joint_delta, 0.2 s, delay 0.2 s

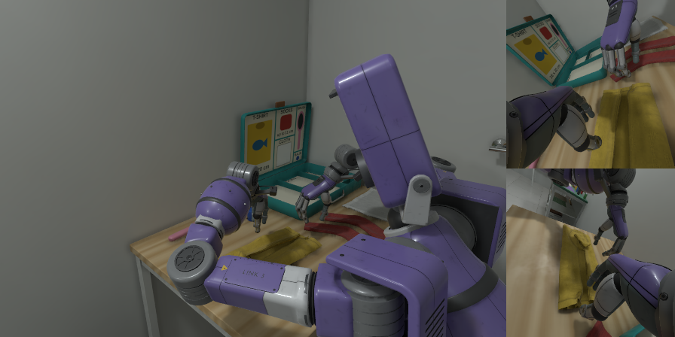R joints 125 68 -74 122 99 -65 -2, 471 -157 92, 1 2 -100, 55 84 2, 37, tips 15 21 124, 21 73 125, 4 73 125, -12 73 122. L joints 120 31 -66 99 82 -74 8, 556 -1 98, 0 0 -100, -53 85 0, 37, tips 15 -21 125, 21 -73 126, 4 -73 126, -13 -74 122. Torso joints 247. Base. Camera -86 592 581, 71 -63 -33, -67 -74 -2

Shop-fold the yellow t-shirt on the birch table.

R493500488468596510324501t500499500i500501500m500500500r500500500 L488431507427549512358501t500500500i500500500m500499500r500500500 T499 B500500500
